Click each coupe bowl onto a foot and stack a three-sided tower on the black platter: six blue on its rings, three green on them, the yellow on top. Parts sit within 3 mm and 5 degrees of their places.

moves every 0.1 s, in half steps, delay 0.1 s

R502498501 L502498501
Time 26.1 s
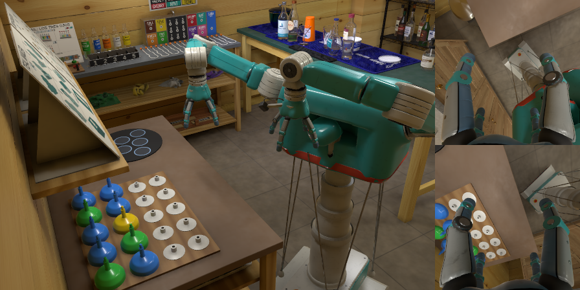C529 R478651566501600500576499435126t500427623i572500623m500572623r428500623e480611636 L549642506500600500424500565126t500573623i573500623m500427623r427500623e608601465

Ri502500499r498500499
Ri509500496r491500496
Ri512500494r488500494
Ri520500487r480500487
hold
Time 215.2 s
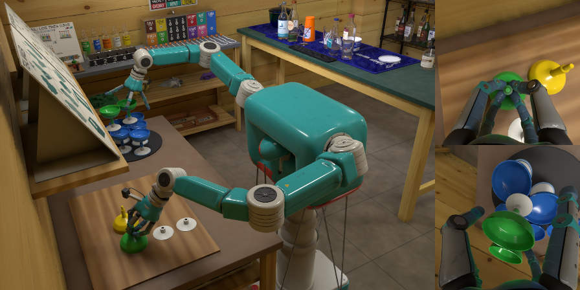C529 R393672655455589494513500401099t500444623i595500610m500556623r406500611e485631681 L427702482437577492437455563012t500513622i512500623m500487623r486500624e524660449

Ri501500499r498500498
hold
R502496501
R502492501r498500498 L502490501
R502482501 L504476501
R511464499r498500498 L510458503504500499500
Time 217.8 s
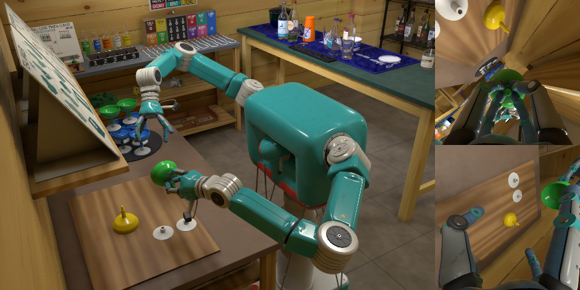C529 R438660544504579439434457439099t500444623i596500608m500556623r408500612e460621645 L460666491426527562436500423011t500512622i511500623m500488623r487500623e560669422

R543502383465500479500
R538500401468500482500
R530500419473500486500e482524455
R519498449484500491500e489516467
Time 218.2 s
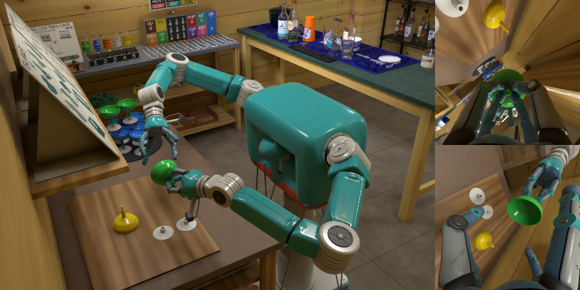C529 R447661517516559421426454451099t500444623i596500608m500556623r408500612e453628630 L460666491425526561437502422011t500512622i511500623m500488623r487500623e561669422

R512498474490500497500e494510484
R505498491
hold
hold
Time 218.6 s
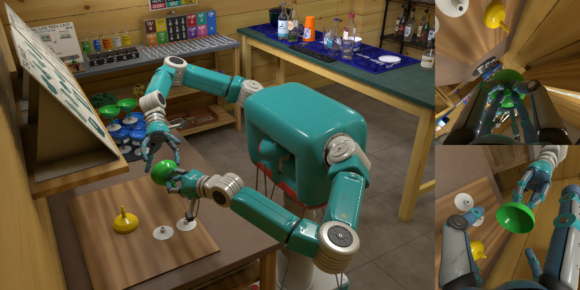C529 R448661513516555418425453453099t500444623i596500608m500556623r408500612e452629628 L460666491426527561437502423011t500512622i511500623m500488623r487500623e561669422

hold
R502500494499498498500
R501504482497496497500
R503508470495496496500
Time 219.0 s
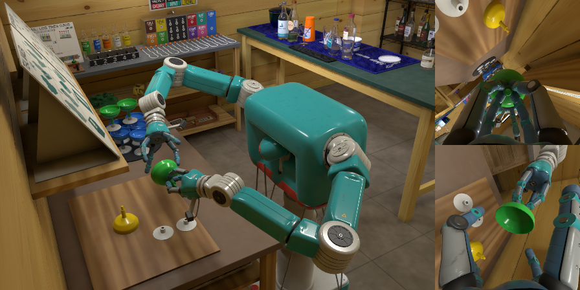C529 R448661512518555418425453453099t500444623i596500608m500556623r408500612e452630627 L460665491426526561437501423011t500512622i511500623m500488623r487500623e561669422

R505508462493496496500
R509506463495496496500
R511504470497498497500t500504500m500496500
R512500481t500512500m500488500
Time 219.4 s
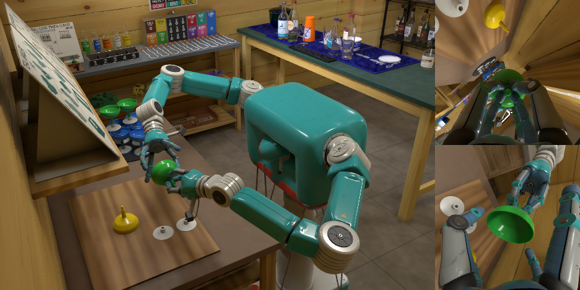C529 R449663504522551417426454452099t500444623i596500608m500556623r408500612e450635620 L460666491426527561437502423011t500512622i511500623m500488623r487500623e561669422

R509498490m500488500 Lm499512493
Rt500508500m500488500 Lm499512493
Rt500493500m500488500 Lm499512493
Rt500498500i499500501m500495500r496500497 Lm499512494
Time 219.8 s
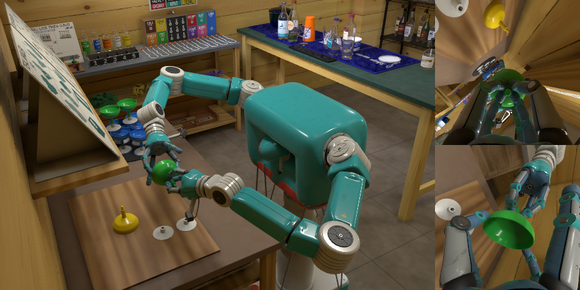C529 R450664502522551417425454452081t500452623i596500608m500546623r408500612e449635617 L460665491425526561437502422010t500512622i511500623m500488623r487500623e561669422

Rt500504500i496500504m500493499r498500499 Lm499512494
Rt500511500i495500504m500491499r502500502 Lm499512494
Ri495500504r506500505 Lm499512493
Rt500513499i495500504m500486498r506500505 Lm499512493
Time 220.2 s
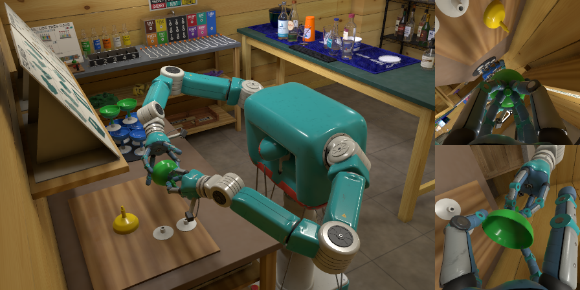C529 R450663502522550417425454452080t500451623i592500612m500544623r408500612e449635617 L460666491426526561437502423011t500512622i511500623m500488623r487500623e561669422

Ri495500504m500485498r506500504 Lm499512493
Ri494500504 Lm499512494
Ri494500504m500484497r503500502 Lm499512494
Rt500509499i495500503r505500503 Lt500495497i491500495m499509495r511500494
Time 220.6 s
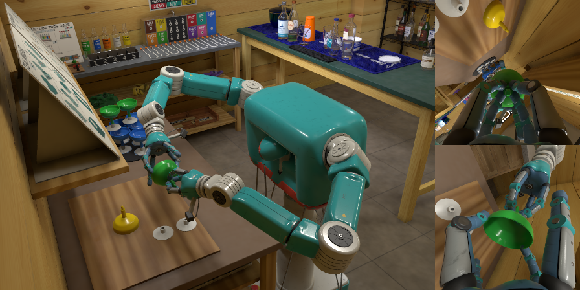C529 R450663502522550417425454452076t500453623i586500616m500543623r415500617e449635617 L460666491426526561437502423010t500512622i511500623m500488623r487500623e561669422

Ri495500503 Lt500498499i497500498m500503498r504500498
Lt500501500i501500500m500499500r499500500
Rt500510499i496500502m500486498r502500501 Lt500502500i502500500m500498500r498500500
Lt500502500i502500500m500498500r498500500
Rt500509499i497500501r502500501
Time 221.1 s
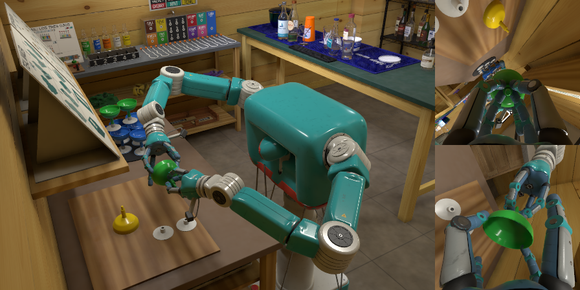C529 R450663502522550417425454452077t500453623i580500620m500543623r419500620e449635617 L460666491426526561437502423014t500514622i513500623m500486623r485500623e561669422

Lt500504500i503500500m500496500r496500500
R499496502t500510499i497500501r502500501 L505498497t500509501i511500500m500490500r491500500
R498496506 L509498490r491500500
R497496512499496502500 L521496477
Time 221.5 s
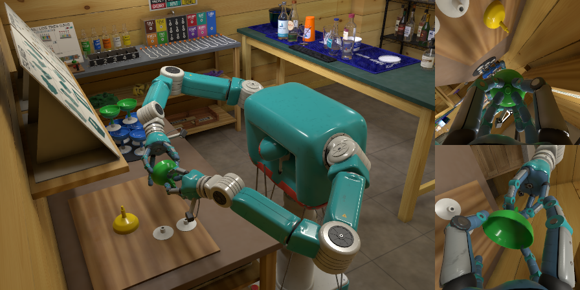C529 R450663502522551417425454452077t500452623i576500621m500543623r421500621e449635618 L461666490426526561437502423030t500522623i521500623m500479623r479500623e562669421

R497498516501490504500 L531494465498500499500t500502500
R500504513505478510500 L541492454488498498500t500501500
R507510506510464515500e497514468 L545490447476498497500t500501500m500499500
R515514498513452525500 L541490445459500496500
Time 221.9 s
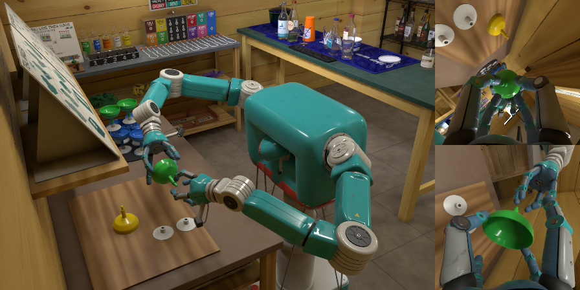C529 R450665505530554421435452442077t500453623i576500621m500543623r421500621e449638618 L468665481425531559438497422035t500524623i524500623m500476623r475500623e569667419

R523518492516444532500 L539490447445502496500
R526522491518444537500 L534492448434504497500
R526520489517446542500 L527494452430506498500
R528520490517450549500e523470436 L514496458430510498500
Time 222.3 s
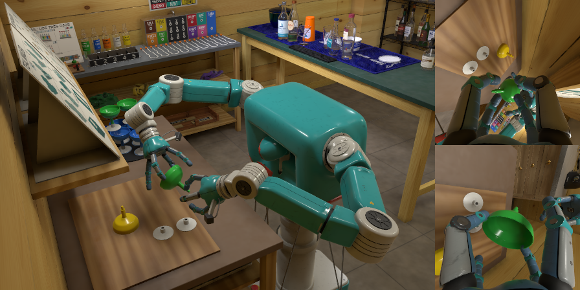C529 R455670504542572445477450417077t500453623i576500621m500543623r422500621e450639604 L475665469427554541436465431036t500525623i525500623m500475623r475500623e578655417

R529520492516456553500e526458447 L500500466432516498500
R529520492515460556500 L477504479433522501500
R529522492514464558500 L459506490435528502500
R525526493511470562500 L450508493437532500500e433488516
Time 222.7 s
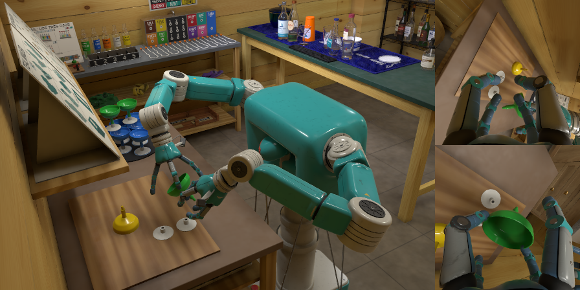C529 R460675502522592467526462411077t500453623i576500621m500543623r422500621e455631592 L473666462430569518429437468036t500525623i525500623m500475623r475500623e573649418

R520526496506474564500 L445510496439536501500e439488517
R517528499502478563500 L442510497441540501500
R512530502501482559500 L445512496446544501500
R508524500500486548500 L445512496451546498500
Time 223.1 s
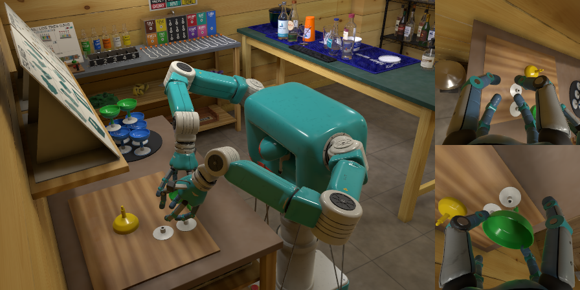C529 R463682501482595473554487417077t500453623i576500621m500543623r422500621e461622586 L460669461433574505428433519036t500525623i525500623m500475623r475500623e559647422

R506516500500490535500e525476480 L443510496452548498500
R502508501498496520500 L449508497459546498500
R502502501500500508500 L459506498466540496500
L473504498478528498500
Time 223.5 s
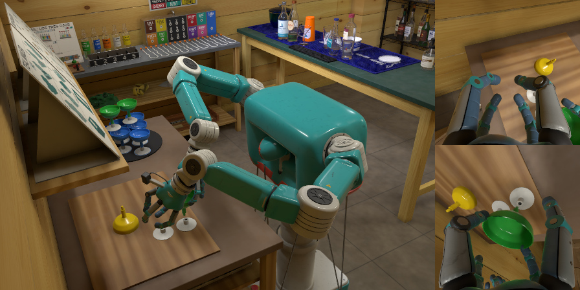C529 R463686501463588472561500421077t500453623i576500621m500543623r422500621e466617582 L448672460435576503442448563036t500525623i525500623m500475623r475500623e548646427

L485502500487516500500
L494498498494506500500
hold
hold
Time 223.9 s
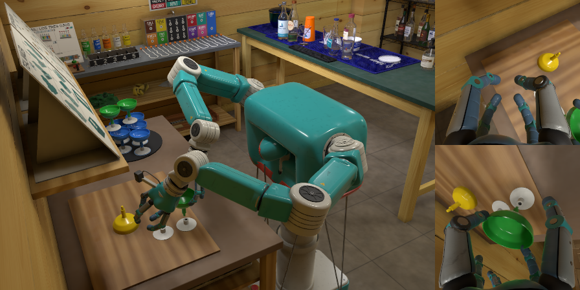C529 R463686501462588472561501420077t500453623i576500621m500543623r422500621e466617582 L445672459436577503449455573036t500525623i525500623m500475623r475500623e544646429

hold
R504504501
R506512502
R506518502
R504518501
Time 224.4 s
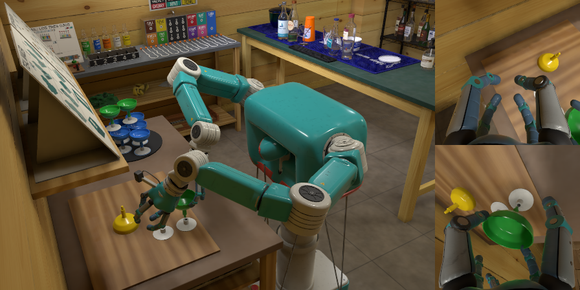C529 R464688501462588472561500420077t500453623i576500621m500543623r422500621e466617582 L445673459436577503449455573036t500525623i525500623m500475623r475500623e544646430

R503516503 L501498502
R503512503
R502506501
hold
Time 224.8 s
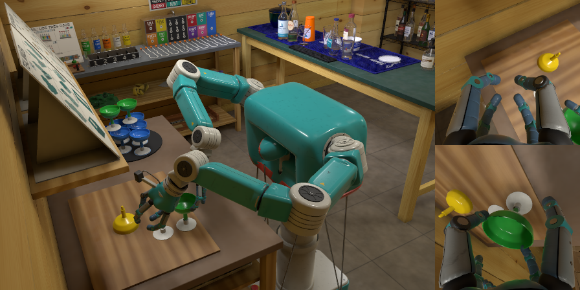C529 R464692501462588472561501420077t500453623i576500621m500543623r422500621e466619581 L445673459436577503449455573036t500525623i525500623m500475623r475500623e544646430

R502498501
L502496501
Rt500508499m500489498r501500500
R502500501t500503500m500496500
R502502501t500499500m500501500r499500500
Rt500498500m500502500r499500500
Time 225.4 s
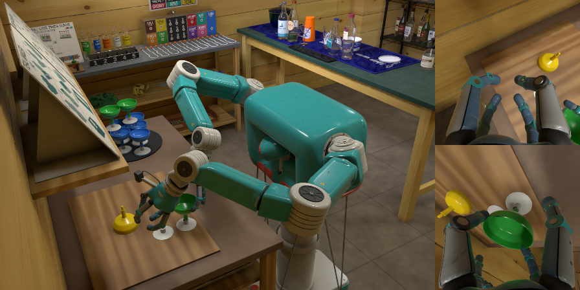C529 R464692501462588472561501420078t500452623i576500621m500543623r423500621e466620580 L445673459436577503449455573036t500525623i525500623m500475623r475500623e544646430

Rt500497500m500503500
R499496502t500496501m500504500
R497492503499500502500t500491501i509500495m500511500r492500495
R496478507t500492500i512500494r490500494
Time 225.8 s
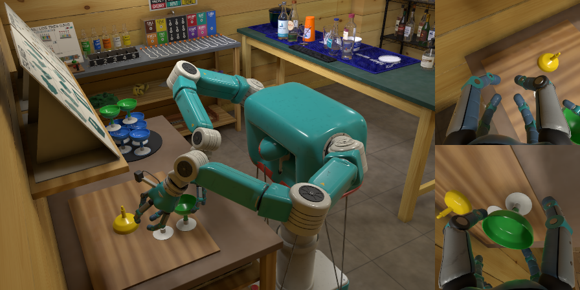C529 R464692501462588472561501420085t500448623i576500621m500547623r421500621e466620580 L445673459436577503449455573036t500525623i525500623m500475623r475500623e544646430

R495468511t500496499i515500491r490500493
R482476524t500501499i512500492r491500494
R470494539i508500493r493500494e484490539
R468520545r493500495
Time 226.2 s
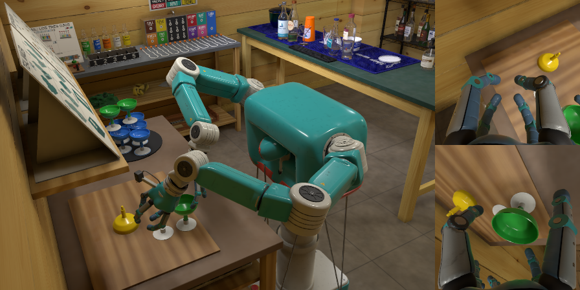C529 R460688505462588472560501420100t500443623i593500612m500556623r409500613e463617587 L445673459436577503449455573036t500525623i525500623m500475623r475500623e544646430

R472536540i502500498
R481542528i502500498
R490540514i502500498
R495542509r499500499
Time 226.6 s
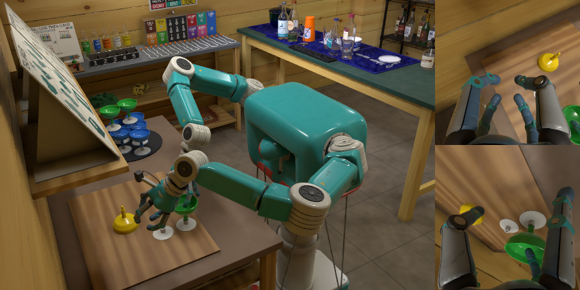C529 R455695512462588472561501420100t500443623i593500612m500556623r405500609e460620591 L444673459436577503449455573036t500525623i525500623m500475623r475500623e544646430

R497542510i502500498
R497538510i504500496
R500534506
R503530505510498503500m500496503
